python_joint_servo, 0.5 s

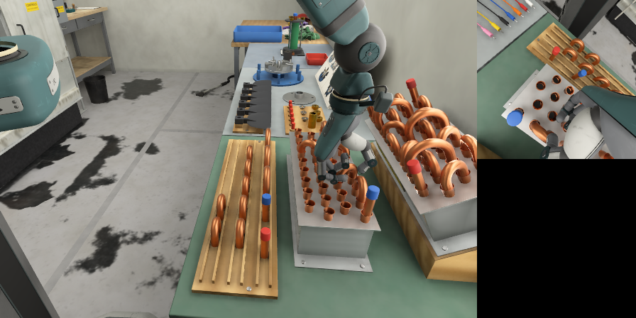R joints 23 60 78 42 -166, 608 -261 125, 48 -37 -80, -63 49 -60, 12, tips 17 27 106, 17 66 107, 6 43 73. Torso joints 847. Base. Camera 194 -584 468, 39 75 -53, 89 -46 -1
arm.servo_j([0.406, 1.047, 1.367, 0.724, -2.894])
arm.gripper.move(0.012)
arm.move_thumb(0.017, 0.027, 0.106)
arm.move_index(0.017, 0.066, 0.107)
arm.move_middle(0.006, 0.043, 0.073)
torso.move(0.847)
base.move(0.000, 0.000, 0.000)

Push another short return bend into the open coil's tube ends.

arm.servo_j([0.403, 0.834, 1.858, 0.449, -2.890])
arm.gripper.move(0.014)
arm.move_thumb(0.017, 0.026, 0.106)
arm.move_index(0.017, 0.067, 0.107)
arm.move_middle(0.006, 0.043, 0.074)
